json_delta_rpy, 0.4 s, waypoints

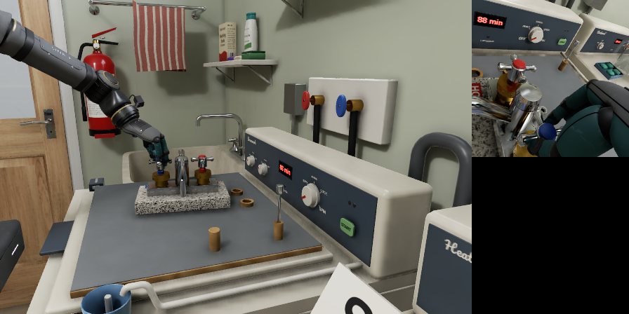R 487 172 126, 27 17 -95, 55 -84 0, 6, tips 14 26 104, 13 52 105, 6 37 53. Base. Camera 414 -615 335, 31 92 -25, 95 -32 0

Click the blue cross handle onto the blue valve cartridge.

{"arm": {"position": {"x": 0.6, "y": -0.1, "z": 6.1}, "rotation": {"roll": 0.0, "pitch": 0.3, "yaw": -0.1}, "grip": 0.00, "thumb": {"thumb_x": 2.1, "thumb_y": 26.0, "thumb_z": -12.0}, "index": {"index_x": 4.5, "index_y": -25.4, "index_z": -12.9}, "middle": {"middle_x": -0.1, "middle_y": -1.0, "middle_z": 1.2}}, "base": {"forward": 0.1, "left": -0.1, "turn_left": 0.0}}
